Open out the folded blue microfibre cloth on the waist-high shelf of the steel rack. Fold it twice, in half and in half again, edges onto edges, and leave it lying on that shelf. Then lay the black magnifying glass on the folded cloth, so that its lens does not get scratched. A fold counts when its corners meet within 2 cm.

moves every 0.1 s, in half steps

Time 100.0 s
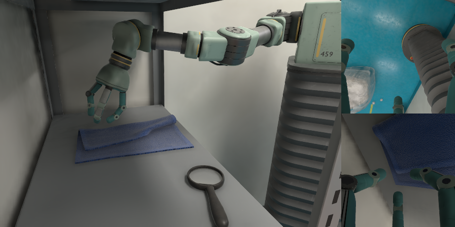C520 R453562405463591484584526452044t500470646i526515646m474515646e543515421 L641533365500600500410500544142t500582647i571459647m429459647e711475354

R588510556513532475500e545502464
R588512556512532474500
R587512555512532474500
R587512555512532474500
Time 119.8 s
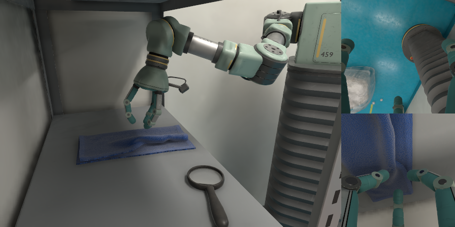C520 R483564400476596486466478409034t500475646i522513646m479513647e564525409 L641533365500600500410500544142t500582647i571459647m429459647e711475354

R603512538531472484500
R602512539530472482500
R601512537530474482500
R590510534527476485500
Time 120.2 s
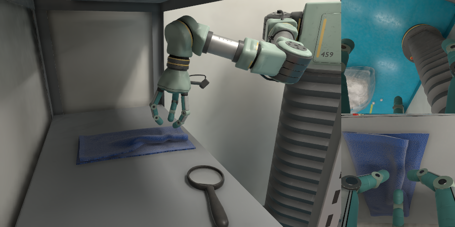C520 R502566407486599500481497402034t500475646i522513646m479513647e576523404 L641533365500600500410500544142t500582647i571459647m429459647e711475354

R576510527524480488500
R548506519516486491500
hold
hold
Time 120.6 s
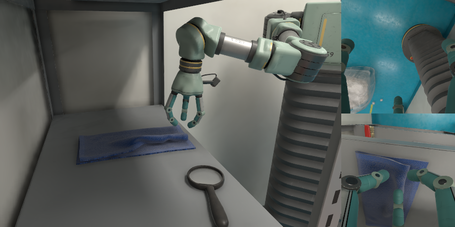C520 R510567409491599508489507401034t500475646i522513646m479513647e584522402 L641533365500600500410500544142t500582647i571459647m429459647e711475354

hold
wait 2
R500498503
R497498503
R496500501
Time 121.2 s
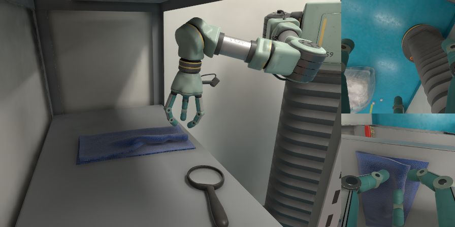C520 R509567410491599508489507401034t500475646i522513646m479513647e584522402 L641533365500600500410500544142t500582647i571459647m429459647e711475354

hold
hold
hold
R503510513493510501500
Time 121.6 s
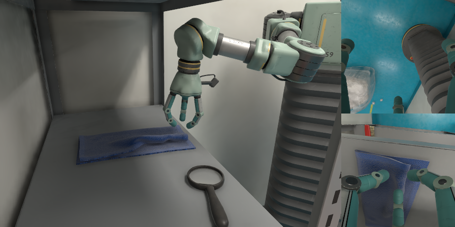C520 R509568409491599508489507401034t500475646i522513646m479513647e583523402 L641533365500600500410500544142t500582647i571459647m429459647e711475354

R507522523489520502500
R509536532484530500500
R509538532484532500500
R507540526487524500500
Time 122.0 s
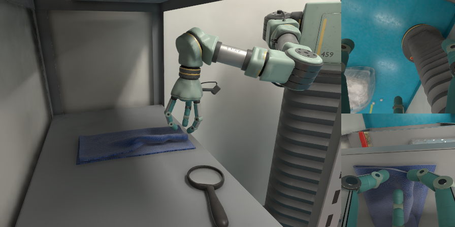C520 R510574414491600500471498404034t500475646i522513646m479513647e583528403 L641533365500600500410500544142t500582647i571459647m429459647e711475354

R504538517493516501500
R502526509e502520506
hold
hold
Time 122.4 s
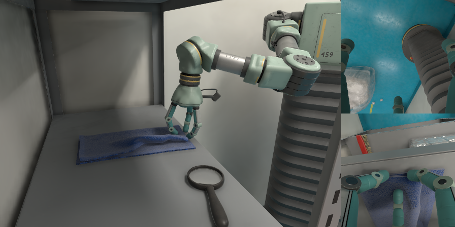C520 R511579415491600499467496406034t500475646i522513646m479513647e584532404 L641533365500600500410500544142t500582647i571459647m429459647e711475354

hold
hold
R501498504t500504500i497498500m503498500
Ri496498500m504497500
R500500503t500504500i496498500m504497500
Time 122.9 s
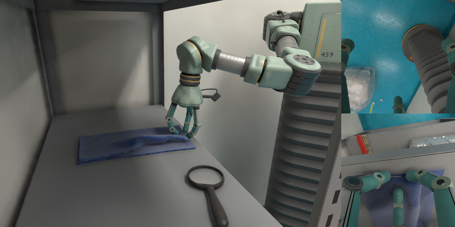C520 R511579415491600499467496406028t500478646i519511646m481511647e584532404 L641533365500600500410500544142t500582647i571459647m429459647e711475354

Rt500504500i496498500m504497500
Rt500504500i496498500m505498500
Rt500504500i496497500m505498500
Rt500504500i496497500m505497500
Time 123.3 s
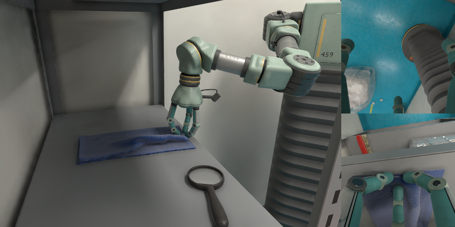C520 R511579415491600499467496406018t500483646i515509647m486508647e584532404 L641533365500600500410500544142t500582647i571459647m429459647e711475354

Rt500504500i496497500m505497500
Rt500505500i495498500m505497500
Rt500505500i495498500m505497499
Rt500505500i495497500m506497499
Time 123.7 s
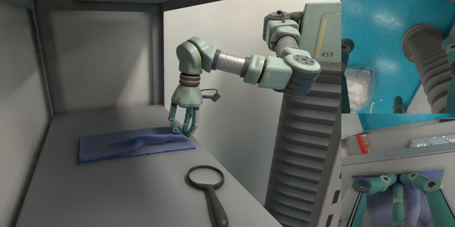C520 R510579415491600499467496406007t500489647i511506647m491505647e584532404 L641533365500600500410500544142t500582647i571459647m429459647e711475354

Rt500505500i495497499m506497499
Rt500505500i494497499m506497499
Rt500505500i493497499m506497499
Rt500505500
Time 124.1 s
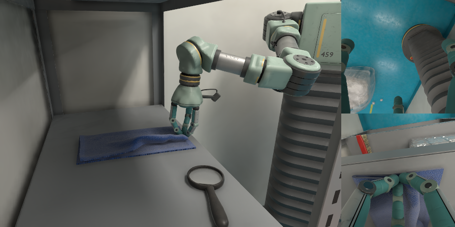C520 R510579415491600499467496406001t500494647i509504649m492504649e584532404 L641533365500600500410500544142t500582647i571459647m429459647e711475354

R501496504t500506500i496499498m503499498
R499480511t500502499i493497497m506497497
R496464520t500505496i488494494m512494494
R491452523t500508495i484492492m516492492
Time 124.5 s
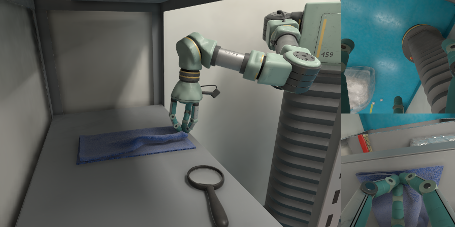C520 R510575417491600499467496406000t500495647i509504649m492503649e583530404 L641533365500600500410500544142t500582647i571459647m429459647e711475354

R491452523t500511494i483491490m518491490
R494466518
hold
hold
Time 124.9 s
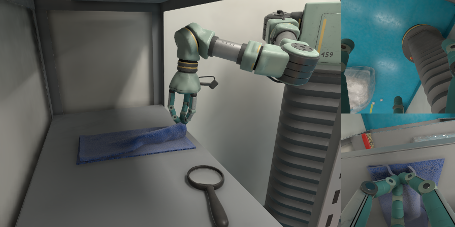C520 R509570420491600499467496406000t500495647i509503649m492503649e581524403 L641533365500600500410500544142t500582647i571459647m429459647e711475354

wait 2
R490492522501500492500
R481490543501500486500
R473496557501500483500
R474512559502500487500
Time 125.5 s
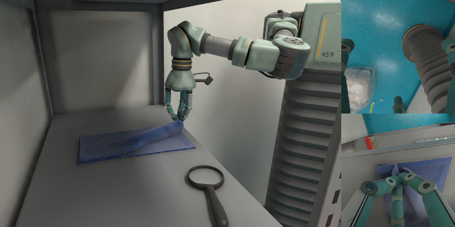C520 R506569425497600500467499406000t500495647i509503649m492503649e574520404 L641533364500600500410500544142t500582647i571459647m429459647e711475354

R477526554
R482530544
R492522528
R499508514500500500500
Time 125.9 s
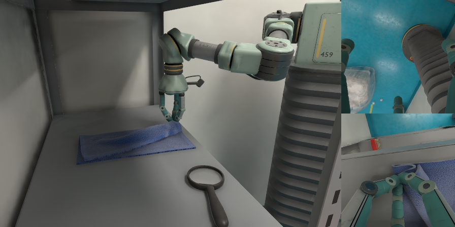C520 R503574433501600501467501406000t500495647i509503649m492503649e567523407 L641533365500600500410500544142t500582647i571459647m429459647e711475354

hold
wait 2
Rt500510495m517492490
R501496502t500503497i490496493m510496493
R501494502t500489500i503503497m497504497
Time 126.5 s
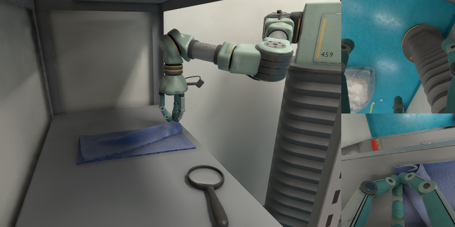C520 R503575433501600501467501406000t500494647i509503648m492503648e567523407 L641533365500600500410500544142t500582647i571459647m429459647e711475354

Rt500483500i512509498m488509498
R501492502t500487500i513510499m486510499
R501492502t500489500i511507500
R500490503i505503500m494503500
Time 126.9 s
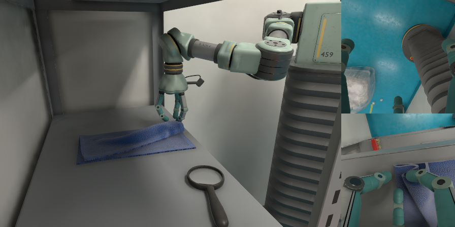C520 R503574433501600501467501406031t500478647i521512646m479512646e567522407 L641533365500600500410500544142t500582647i571459647m429459647e711475354

R501486502m498501500
R502468499500506500500
R503454495500514503500
R505458490501526504500
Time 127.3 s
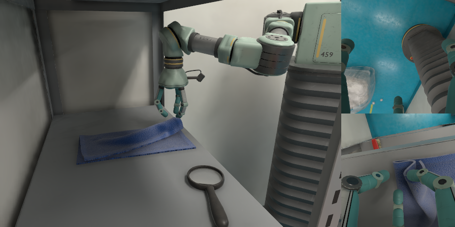C520 R503568432500600500462500407034t500475647i522513646m478513646e567519407 L641533365500600500410500544142t500582647i571459647m429459647e711475354

R507478486504536507500
R507494484504542507500
R507500481502544509500
R507500481502544509500
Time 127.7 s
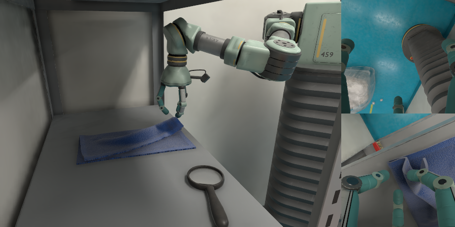C520 R504567429495600503440500420034t500475647i522513646m478513646e571522406 L641533365500600500410500544142t500582647i571459647m429459647e711475354

R507500481502544509500
R507500484502544509500
R508500482502544509500
R508500482502544509500
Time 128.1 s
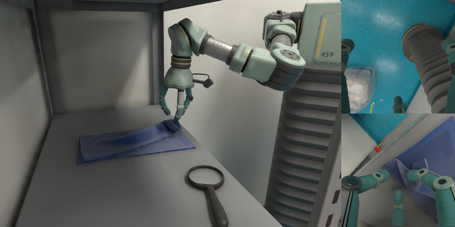C520 R505567426491599507420497440034t500475647i522513646m478513646e575529406 L641533365500600500410500544142t500582647i571459647m429459647e711475354

R507500481502544509500
R506500482502544509500
R506500482502542509500
R507500484502540509500e510520505
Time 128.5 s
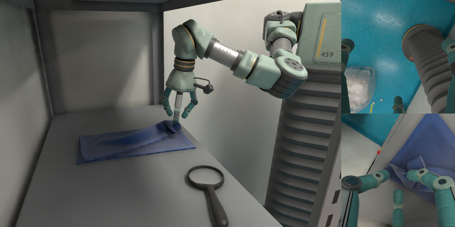C520 R506568422488599511407493463034t500475647i522513646m478513646e577534407 L641533365500600500410500544142t500582647i571459647m429459647e711475354

R505498485502534506500
R505498490501524504500
hold
hold
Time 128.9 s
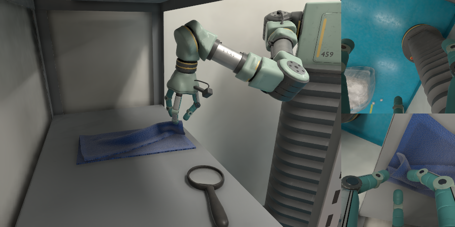C520 R507568420488598514403491476034t500475647i522513646m478513646e579536407 L641533365500600500410500544142t500582647i571459647m429459647e711475354

hold
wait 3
R500500500500488500500t500503500i497498500m503498500
R502504496500478500500t500503499i497498499m503498499
R502506493500468500500t500502500i498499500m502499500
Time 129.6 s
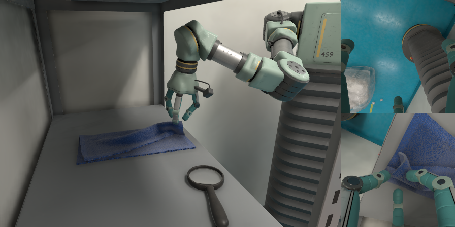C520 R506568420487598513405491470030t500477646i520512646m480512646e579536407 L641533365500600500410500544142t500582647i571459647m429459647e711475354

R503508492500464500500t500502499i497498499m503499499
R503508492500462500500t500505498i494496497m506496497
R503512492500462500500t500501500i499500500m501499500
R503520492499468498500t500503499i497498499m503498499
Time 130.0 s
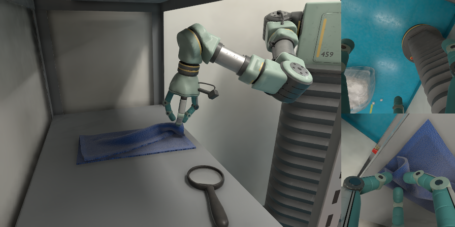C520 R507570418484598510414491450021t500481645i516509644m484509644e581537407 L641533365500600500410500544142t500582647i571459647m429459647e711475354

R503532495499474498500t500504499i496498499m504498499
R502540499t500503499
R501540502t500501500i499499500m501499500
R500526503t500499501i501501501m499501501
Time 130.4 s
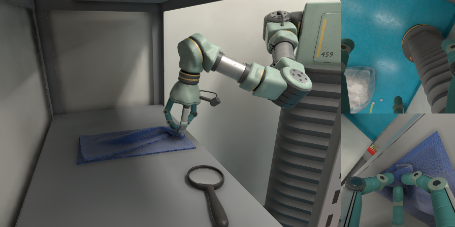C520 R507577417484598508420492440015t500484644i513507644m487508644e582542409 L641533365500600500410500544142t500582647i571459647m429459647e711475354

Ri502501501m498501501
Rt500499501i502501501m498501501
Ri503501502
Rt500499501m498501502
Rt500501500i501500501m500500501
R501500502t500504498i496498498m505497498
